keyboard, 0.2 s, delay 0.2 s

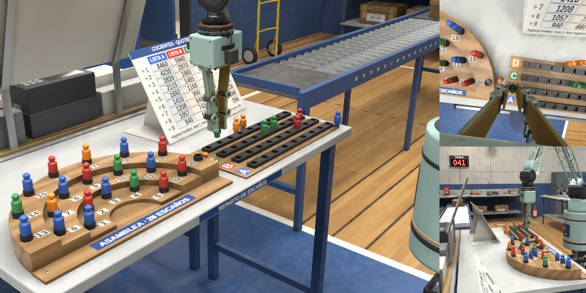R -7 518 1406, 1 100 2, 64 -2 76, 20. Base. Camera 1487, 0 39 92, 100 0 0

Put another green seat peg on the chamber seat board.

> a15 f8 s24 x9
